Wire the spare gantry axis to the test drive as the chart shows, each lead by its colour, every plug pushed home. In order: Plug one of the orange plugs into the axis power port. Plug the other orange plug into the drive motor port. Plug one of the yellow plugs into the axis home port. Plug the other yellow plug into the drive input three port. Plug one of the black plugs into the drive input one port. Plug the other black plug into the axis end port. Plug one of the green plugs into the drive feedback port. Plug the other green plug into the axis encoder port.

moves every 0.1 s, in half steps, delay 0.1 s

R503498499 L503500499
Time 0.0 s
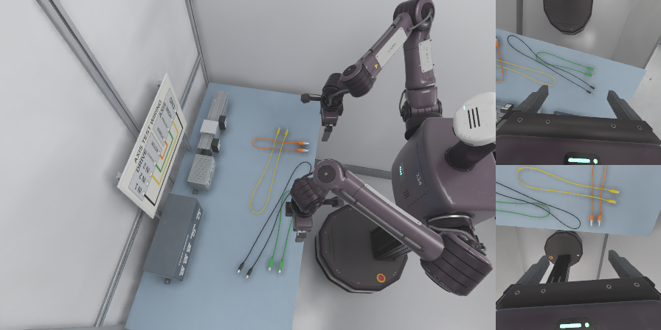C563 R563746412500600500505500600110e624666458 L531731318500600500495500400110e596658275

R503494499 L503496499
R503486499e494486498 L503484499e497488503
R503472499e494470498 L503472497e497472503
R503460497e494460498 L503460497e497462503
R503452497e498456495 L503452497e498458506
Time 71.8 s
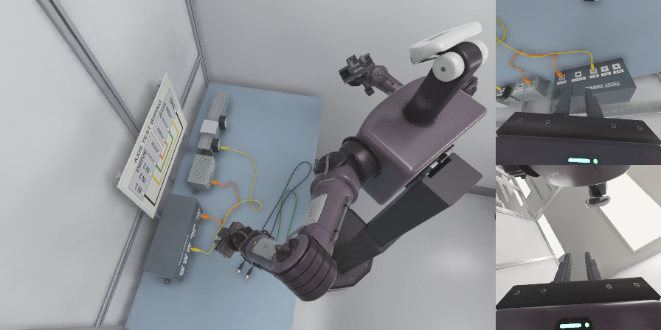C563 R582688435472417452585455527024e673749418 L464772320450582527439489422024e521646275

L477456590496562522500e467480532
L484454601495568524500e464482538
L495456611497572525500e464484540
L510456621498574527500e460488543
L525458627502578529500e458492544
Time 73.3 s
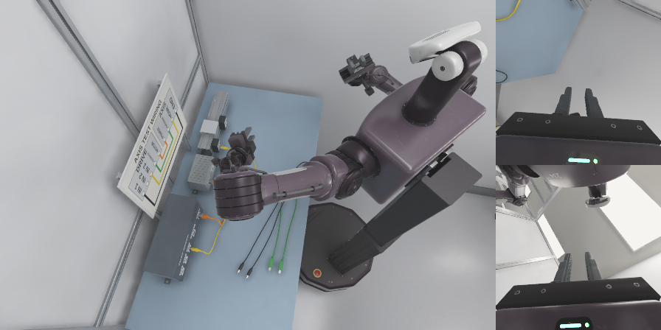C563 R582688435472417452585455527024e673749418 L502737407536535586480413544024e490648310

L596442536551550523500e474534531
L587442524552544522500e476538523
L578444514552536520500e479534522
L567446508552530515500
L559450503548526514500
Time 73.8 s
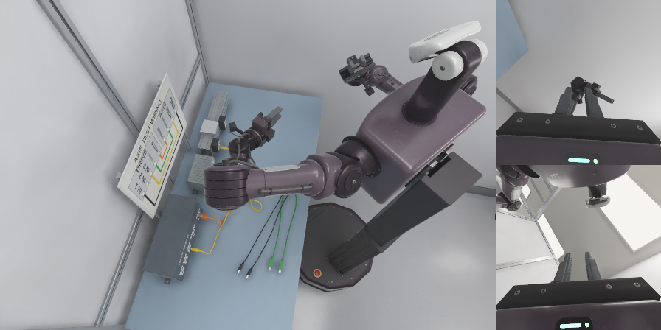C563 R582688435472417452585455527024e673748418 L525722416567506574510401499024e484656317

L548454497544522512500
L541458494540518508500
L534464494536514507500
L528470493529510507500e493520506
L520478493524506505500e495520502
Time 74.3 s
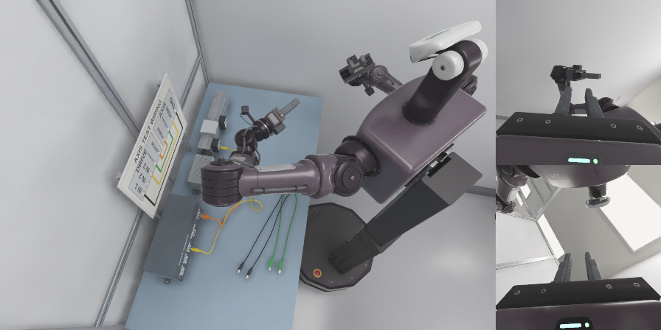C563 R582688435472417452585455527024e673748418 L537711415579487560516410459024e482662320

L515482493518504503500e495518502
L510488495510504502500
L506494496504502501500
hold
L503500499
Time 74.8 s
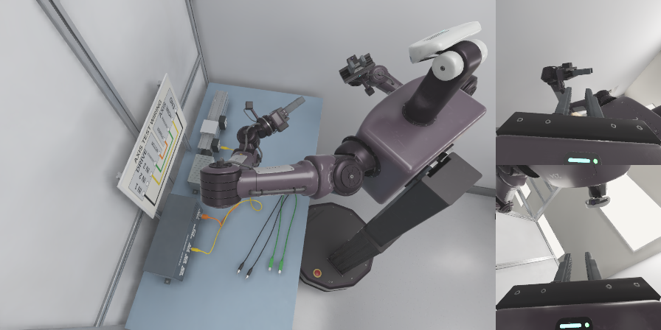C563 R582688435472417452585455527024e673749418 L539707414581482556517416449024e481664320

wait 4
L501500498
hold
hold
hold
L501498498
L498500499500498500500
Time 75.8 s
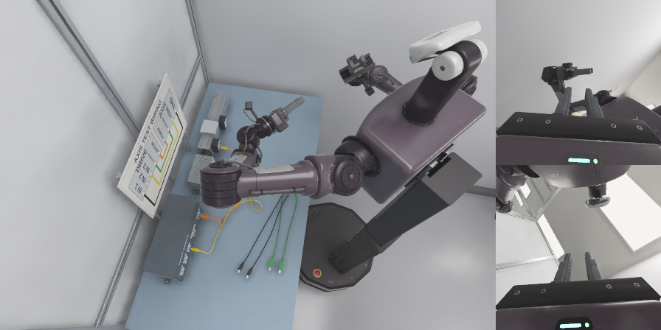C563 R582688435472417452585455527024e673749418 L539708414581482556517416449024e481664320

L490504503497494501500e501508485
L483510504494492504500e504510474
L476512506492488504500e505514463
L469516508490484505500e506522455
L465520508490484505500e513522449
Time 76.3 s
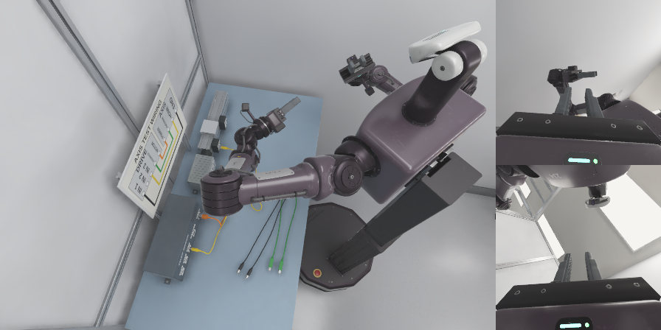C563 R582688435472417452585455527024e673748418 L534710416577486563522414454024e483667312

L463522508488482504500e514532445
L462526505486480503500e519540439
L463528501484482503500e523548438
L468530499483482500500e526554441
L475530497484484498500e530562447
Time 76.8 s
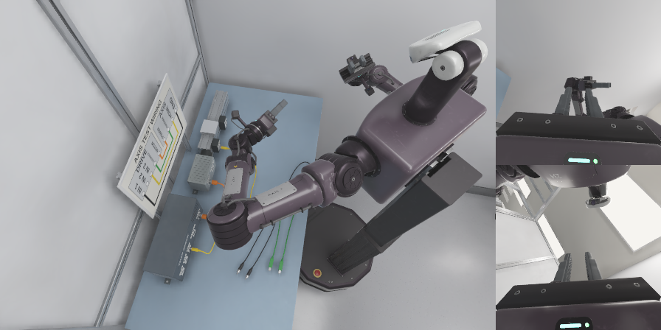C563 R582688435472417452585455527024e673749418 L523718418565497576531410471024e488679295

L485530494484488496500e534572455
L494530493484492496500e534574461
L507528492485496494500e536580473
L516526491486498493500e537580482
L527520491488502493500e535578492
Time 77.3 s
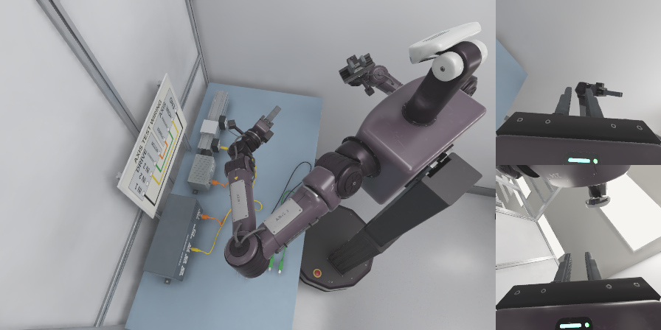C563 R582688435472417452585455527024e673749418 L520726417558505581528405486024e498701285

L535516492489506494500e533578502
L539510493491510495500e530574511
L541508492493512495500e528568517
L541506492495512496500e525560520
L539502493497512497500e522550521
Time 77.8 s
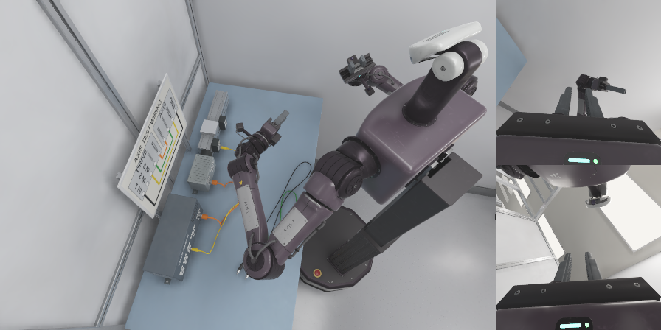C563 R582688435472417452585455527024e673749418 L529730415564508576522403492024e507720287

L535498492499510497500e518540522
L531498492498510499500e513530518
L521498495e507522515
L511498498500504500500e503512510
Le500506506
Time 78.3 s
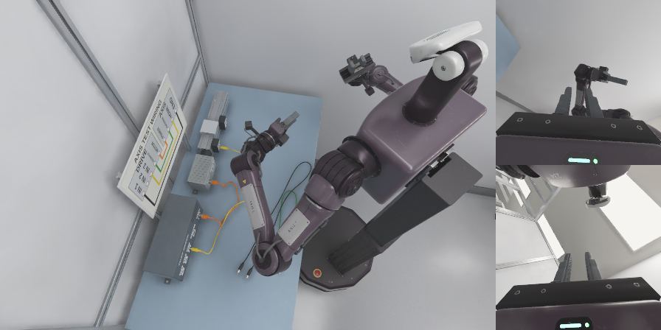C563 R582688435472417452585455527024e673749418 L537730414570508571520402492024e511728291

hold
hold
L503500497 B500500502
B500501507
B500502514
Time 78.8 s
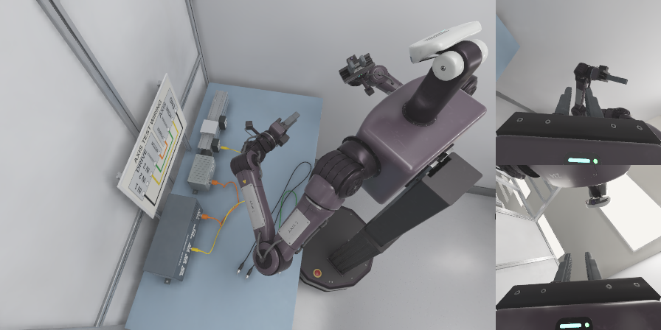C563 R581688435472417452585455527024e672749418 L537730413570508571520402492024e512728290

B500502521
B500503529
B500504536
B500505542
B500505548
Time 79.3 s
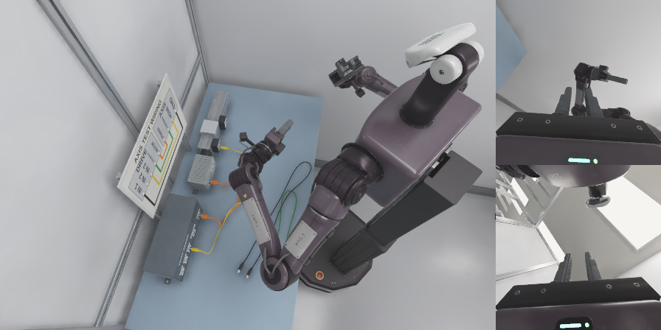C563 R570688430478417449581455537024e663748424 L528730403561508579520402494024e518728278

B499506554
B499507560
B500507565
B500507569
B499508573
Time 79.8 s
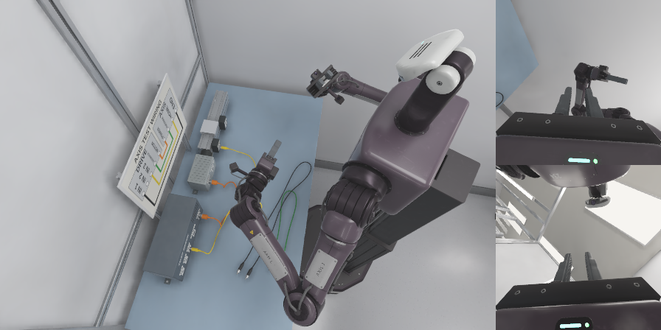C563 R551688416491417445570455555024e642748432 L516730380541508591521402499024e536728257

B499509576
B500509579
B500508581
B499509582
B499509582
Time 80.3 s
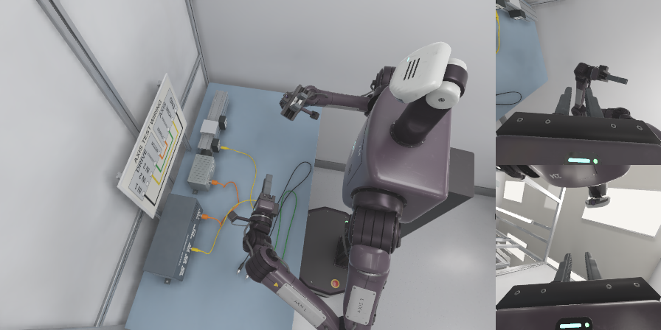C563 R531688392508417445550455574024e613748435 L509730348512508599520402506024e565728236

B499509582
B499509582
B499509580
B499508578
B500508576
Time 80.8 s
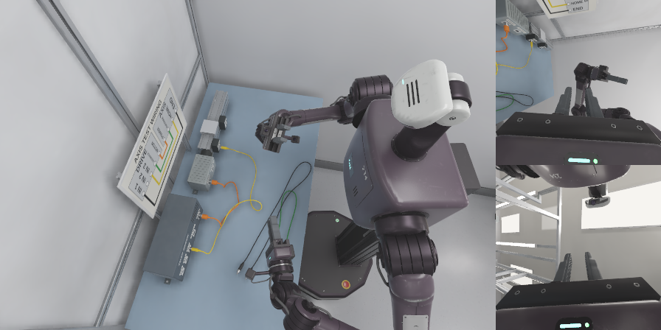C563 R520688363524417450525455586024e585748429 L512730314481508598518402511024e600728225

B500508573
B500508569
B499507564
B499506559
B500506553
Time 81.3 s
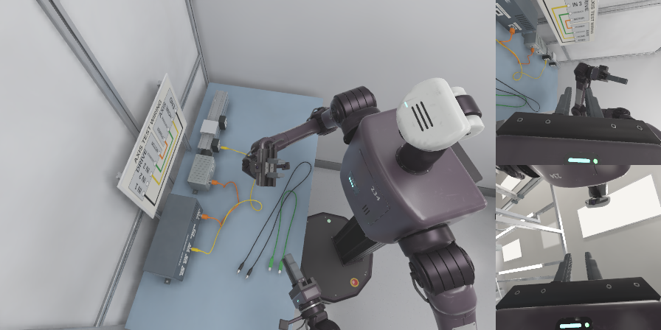C563 R517688337536417458503455589024e563749418 L523730288457508590514402516024e630728224

B500505548
B500505541
B500504535
B500503528
B500502521
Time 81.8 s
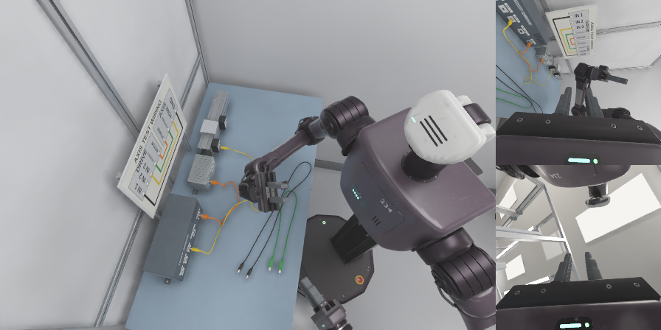C563 R519688322542417464489455589024e552749409 L532730274444508582512402518024e647728227

B500501513
hold
hold
hold
hold
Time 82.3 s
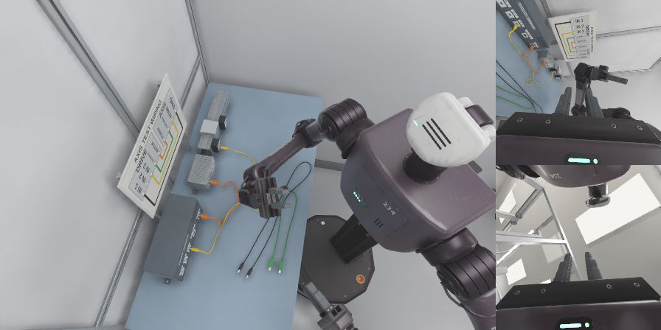C563 R519688320543417465487456589024e550749407 L533730272442508581511402518024e650728228

hold
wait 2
R501500496504498500500
R499504485510494495500
R498508471520488493500
R496512458529484490500
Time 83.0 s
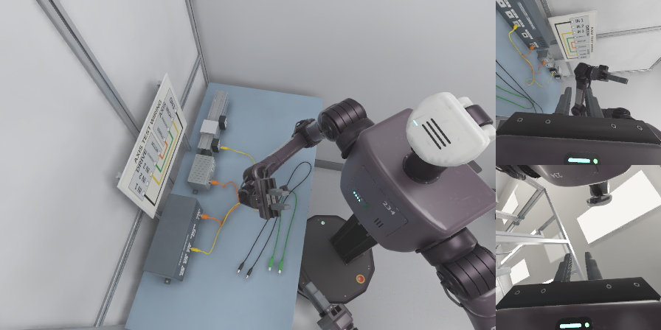C563 R519689317542418461483451585024e549749407 L533730272442508581511402518024e650728228

R497518445538480484500e482498497
R497526435546476479500e479496499
R498536426556474476500
R498548420564474473500
R497562416570474467500e471494493
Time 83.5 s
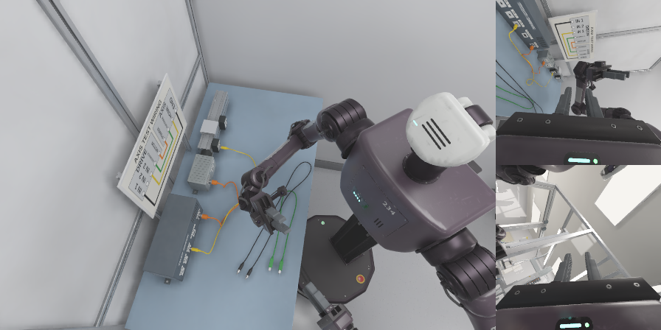C563 R518696300539432438456427552024e544748405 L533730272442508581511402518024e650728228

R498576414576476462500e466492494
R496590419581480460500e464492493
R493604427584486457500e464490493
R491614439588494454500e464488493
R487622455588504454500e464486493
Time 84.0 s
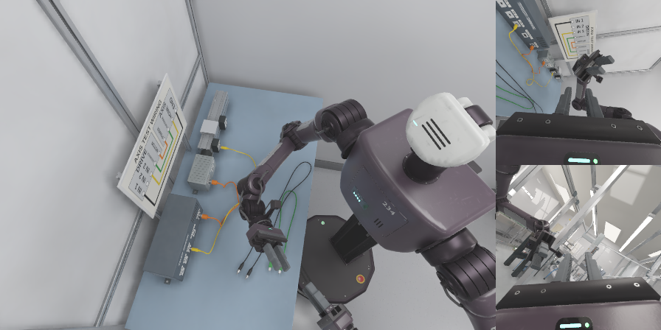C563 R516720277535476410423438487024e534746403 L533730272442508581511402518024e650728228

R480628473587512456500e463486495
R472628489584520459500e462484492
R464624506580530464500e463484490
R458616521576538469500e467484492
R452604536569542475500e467484492
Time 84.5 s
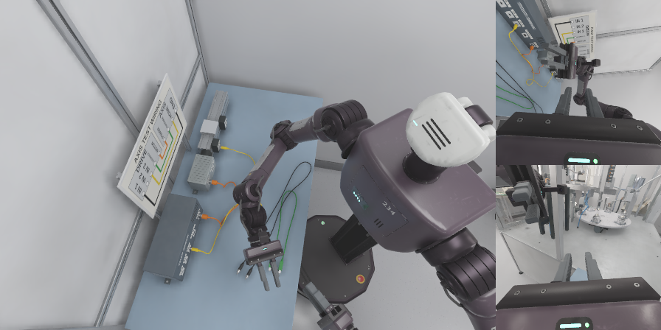C563 R508755273520538410403493475024e525742401 L533730272442508581511402518024e650728228

R447590544560546482500e469482493
R442578551554548488500e472484494
R444564554546548492500e475484493
R447548555537546497500e477486493
R451536552532542501500e481488495
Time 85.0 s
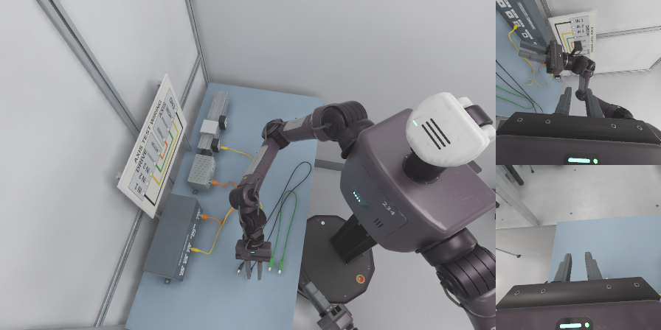C563 R493777285494577436403510521024e518737401 L533730272442508581511402518024e650728228

R455524545524536505500e483490494
R464516538518528504500e487492495
R474510529512522502500e489494494
R484504520507514503500
R491500512505506504500
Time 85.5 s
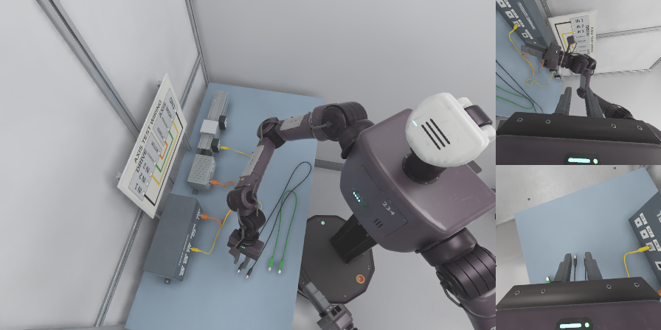C563 R483783295477586455413502549024e516735400 L533730272442508581511402518024e650728228

R499500504502502501500
hold
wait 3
R501498503
R500498504
hold
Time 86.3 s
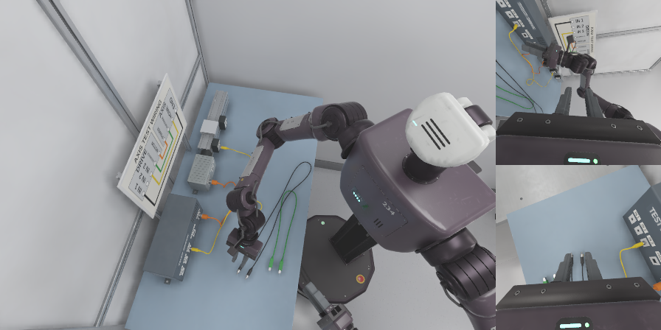C563 R482783296475587457414500550024e515735400 L533730272442508581511402518024e650728228

hold
hold
R500522504 L503488503505502504500
R500550504 L507478503511504511500
R500574504 L510466502517506517500
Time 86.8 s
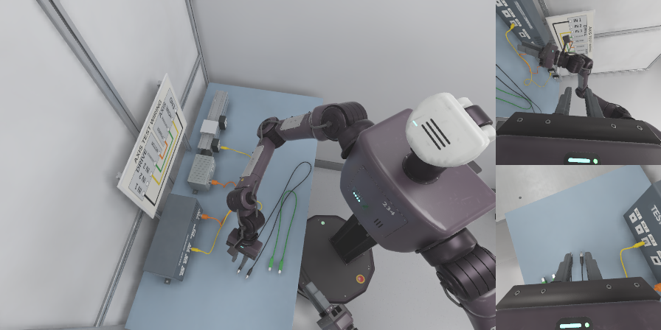C563 R482788297475587457414500550024e517736401 L534728272443503582515402514024e650729229

R500590506499502502500 L512458502522506521500
R500596506 L514454503524506522500
R502592507 L514454503525508524500
R502572505 L514454503525508524500
R501548503 L515454501525508524500
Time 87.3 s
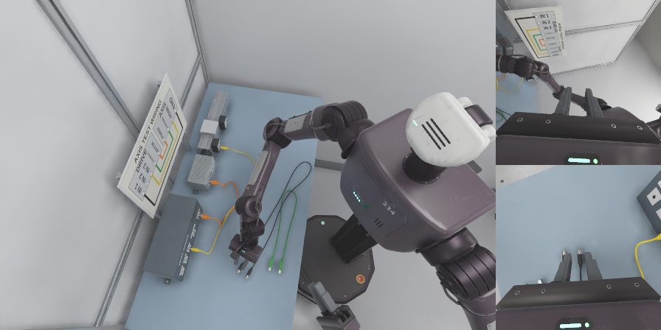C563 R482812298475587457414500551024e522739402 L537716273451473583536407491024e649734234

R499522502 L515454501526508522500
R501506503 L515454501524508522500
L516454502523508524500
L517454500525508524500
L515456499526508522500
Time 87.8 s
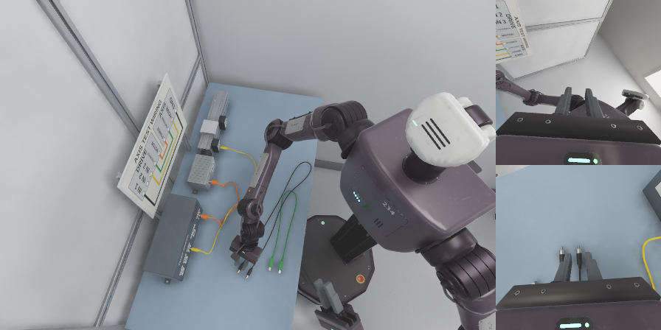C563 R482815298474587457414500551024e522740401 L541704272466445576553422467024e644741239

L515456499524508522500
L517456500523508524500
L518456498525508524500
L516458497524508522500
L515464499523508519500
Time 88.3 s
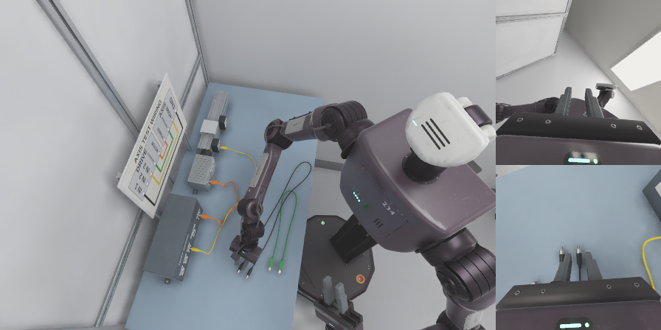C563 R481815298474587457414500551024e522740401 L544692271486423563564445447024e637748248

L513472499517506517500
L510480497511502511500
L506490500505500504500
hold
L504498501
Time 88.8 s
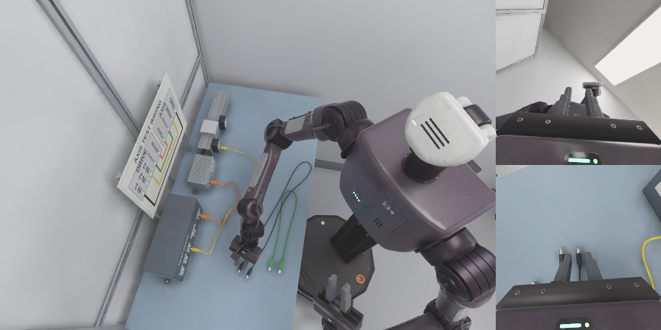C563 R481815298474587457414500551024e522740401 L546688271494417555567455440024e633751252

hold
R502502501
R502520501 L502500501
R502538501497502501500e500504489
R503544503
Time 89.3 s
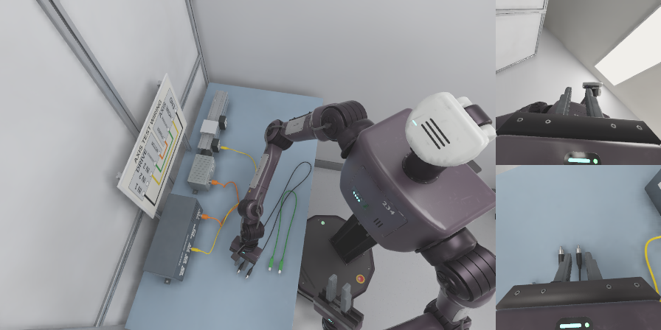C563 R482820298474586457414500551024e522740400 L546687271494417555567455440024e633751252

R501536503
R502520501500500500500
R504506501
hold
R501498503500500500476
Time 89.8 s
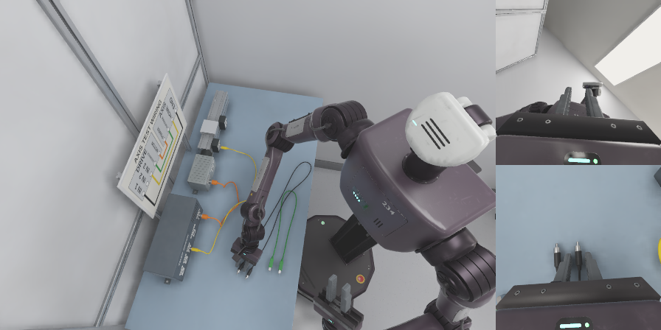C563 R482825298474586457414500552024e523741399 L546688271494417555567455440024e633751252

hold
hold
R502500501
hold
hold
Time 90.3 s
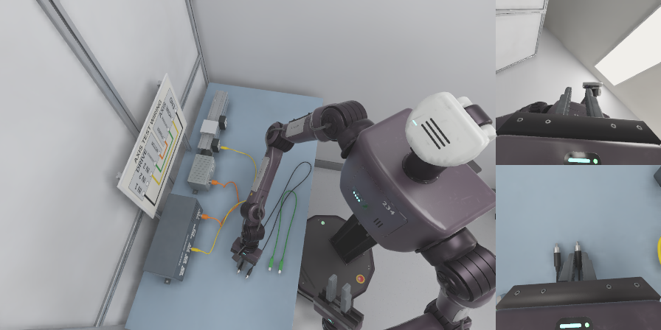C563 R482825298474586457414500552012e523741399 L546688271494417555567455440024e633751252

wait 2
R502476501
R502450501
R497428501500504500500
R492420499500510500500
R479434494500520500500
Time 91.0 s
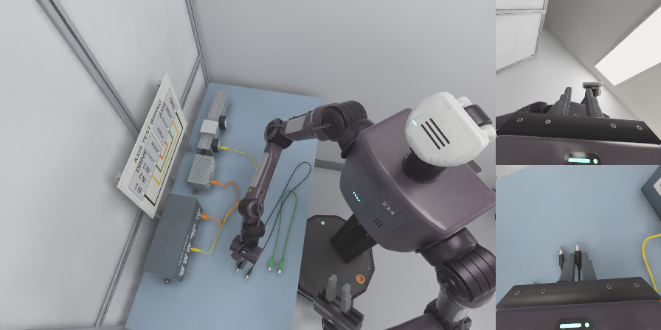C563 R481811298472586458416500555012e522739402 L546687271494417555567455440024e633751252

R467460490500530500500
R464482489500536500500
R461494490500538500500
R463500490500536500500
R462500492500536500500
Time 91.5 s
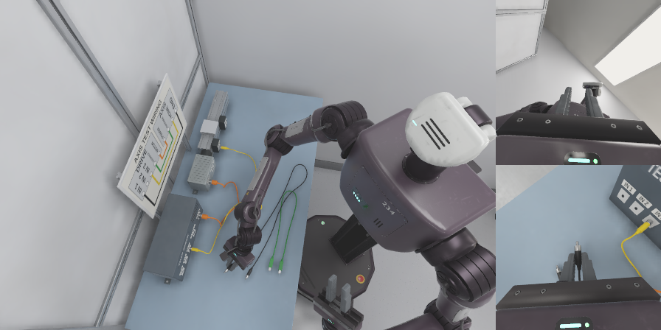C563 R471806295461587469438501579012e522742394 L546688270494417555567455440024e633751252

R462500492500536500500e491506456
R465500491500538500500
R465500491500538500500
R465500491500536500500
R465500491500536500500
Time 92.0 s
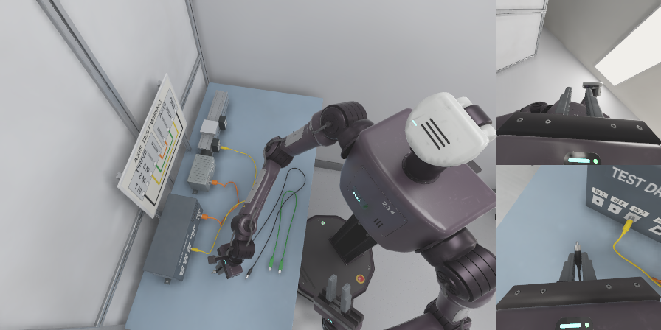C563 R460807293453587484469501595012e521744383 L546688270494417555567455440024e633751252

R464500493502536501500
R466500494500536500500
R465500491499536502500
R464500493500536500500
R463502495500536500500
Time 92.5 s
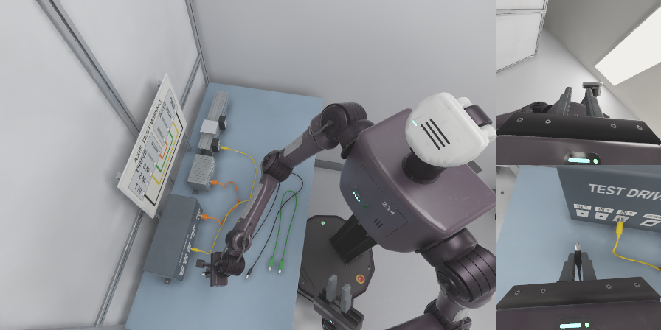C563 R450808290451587502504500600012e518742368 L546688270494417555567455440024e634751252

R458516497500530500500
R451530501500522500500
R457532505499512502500
R469524508499504502500
R485512507
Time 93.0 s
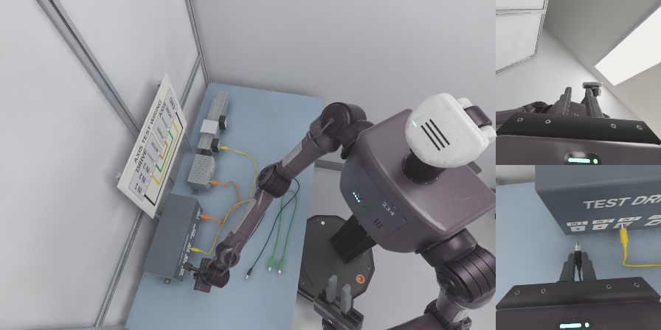C563 R438815290452587511522500598012e515737354 L546688270494417555567455440024e634751252

hold
R503498503
hold
hold
R492500505
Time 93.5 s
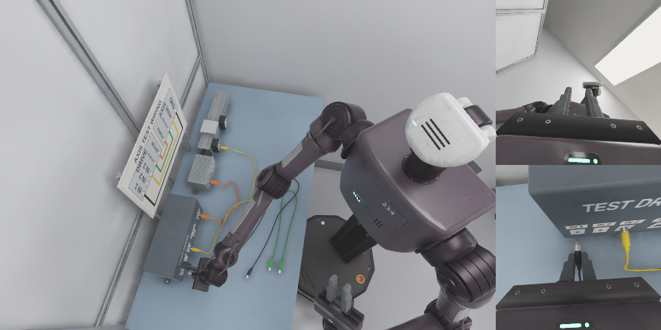C563 R438815291452587511522500598012e515736354 L546688270494417555567455440024e634751252

R484500509499502502500
R484498509
R489498507499500502500
R490498505
R490498505
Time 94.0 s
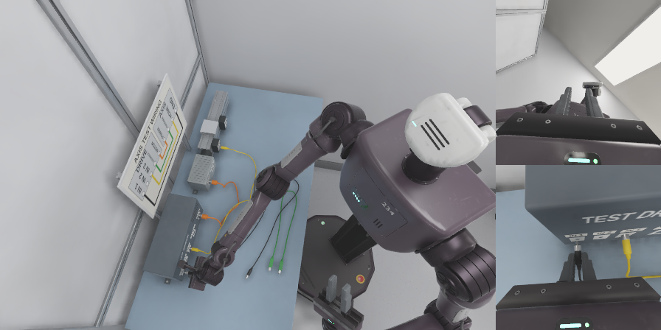C563 R433816292451586511522501597012e514735352 L546688270494417555567455440024e634751252

R489496507
R489494507
R490496505
hold
hold
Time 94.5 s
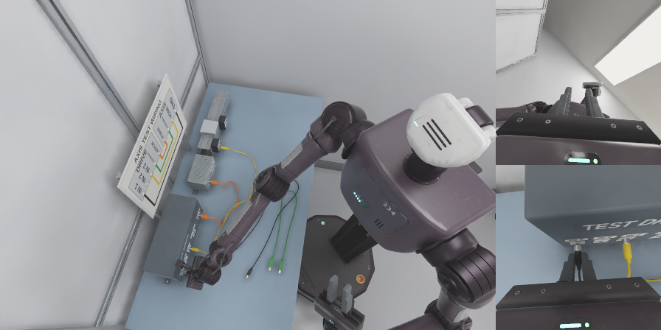C563 R432816292451587511522500598012e513733350 L547687270494417555567455440024e634751252

R487494506
R483492506
R476492508
R471490508
hold
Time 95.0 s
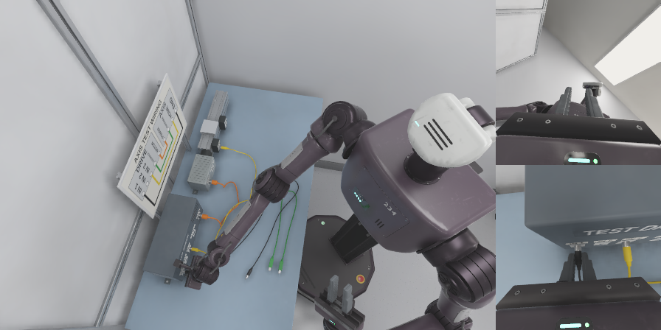C563 R431816293453588511522500598012e513731348 L547687270494417555567456440024e633751252

hold
R492494504
R504498501
R506498502
R506498502
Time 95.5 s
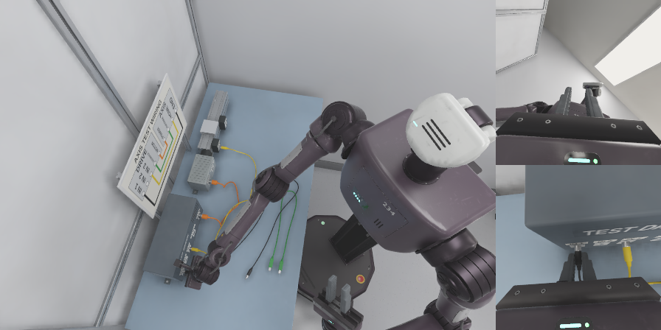C563 R431815293451586511522500597012e513733350 L546688270494417555567455440024e633751252

hold
hold
R506498502500500500515
hold
hold
R506498502
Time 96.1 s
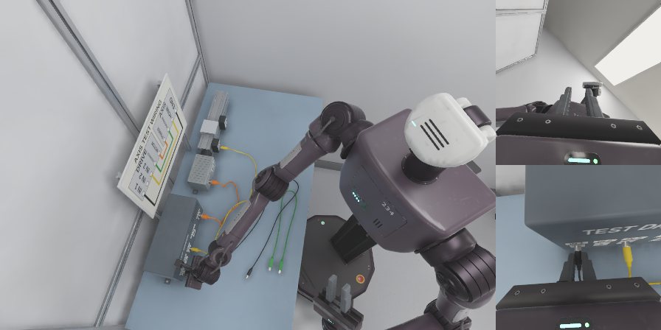C563 R431815293450586511522501597012e513733351 L546688270494417555567455440024e634751252

hold
hold
R504494501
R511476500
R523456500500498500500
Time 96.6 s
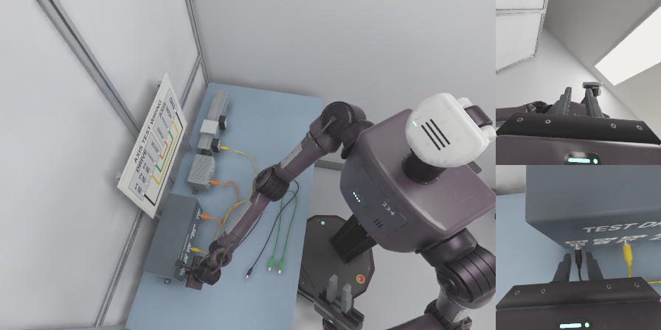C563 R432815292451586511522501598027e514734352 L546688270494417555567455440024e634751252

R543444499500490500500
R560444499500480500500e508526565
R561466502500470500500
R556492504500464500500
R554504503502462501500
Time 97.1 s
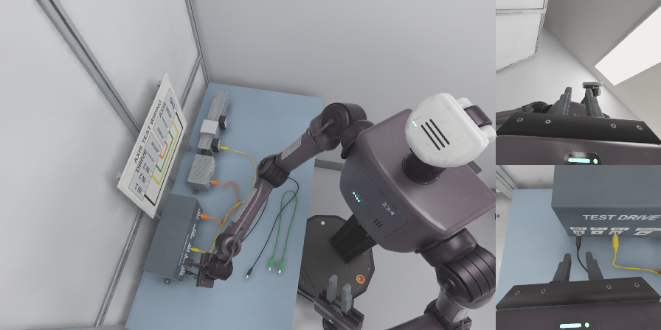C563 R445803291449586501504501600027e517742370 L546687271494417555567455440024e634751252

R555504501500462500500
R557504502501462498500
R556504504500462500500
R556504504500462500500
R557504502500462500500
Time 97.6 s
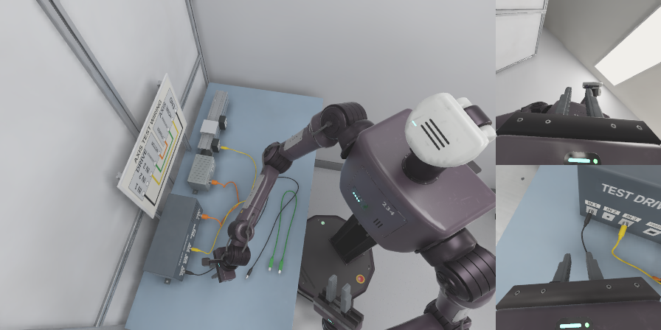C563 R460805292452586484468500595027e521744384 L546688270494417555567455440024e633751252

R557502502500462500500
R557502502501462498500
R557504502501462498500e499492532
R558504505500462500500
R558502505500462500500
